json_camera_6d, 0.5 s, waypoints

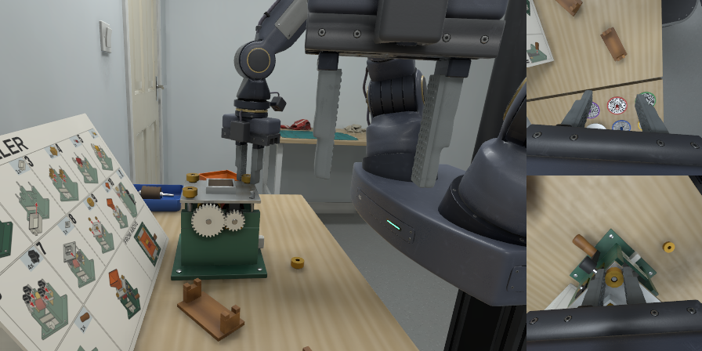R -31 1 696, -6 96 27, 83 20 -52, 24. L 79 -8 243, -6 96 27, 99 9 -10, 60. Base. Camera 345, 6 -96 -27
{"right": {"position": [-0.031, 0.001, 0.696], "rotation": [0.555, -0.194, 0.809, 0.830, 0.202, -0.520], "gripper": 0.024}, "left": {"position": [0.079, -0.008, 0.243], "rotation": [0.123, -0.263, 0.957, 0.991, 0.088, -0.103], "gripper": 0.060}, "base": [0.000, 0.000, 0.000]}

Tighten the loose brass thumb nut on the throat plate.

{"right": {"position": [-0.031, 0.001, 0.695], "rotation": [0.553, -0.194, 0.810, 0.831, 0.202, -0.519], "gripper": 0.036}, "left": {"position": [0.079, -0.008, 0.243], "rotation": [0.123, -0.262, 0.957, 0.991, 0.088, -0.103], "gripper": 0.060}, "base": [0.000, 0.000, 0.000]}
